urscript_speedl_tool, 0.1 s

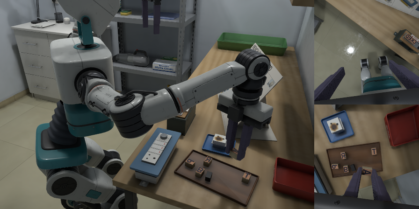R 223 463 558, 1 100 0, 64 -1 -77, 27. L -27 256 1166, 0 100 0, 38 0 -93, 128. Base. Camera 595, 0 49 87, 100 -1 0

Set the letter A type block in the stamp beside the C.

speedl(in_tool([0.084, -0.217, -0.014, 0.00, -0.05, -0.38]), a=5) # right
rq_move(221) # right
speedl(in_tool([0.000, 0.000, 0.000, 0.00, 0.00, 0.00]), a=5) # left
rq_move(0) # left
set_base([0.000, 0.000, 0.00])
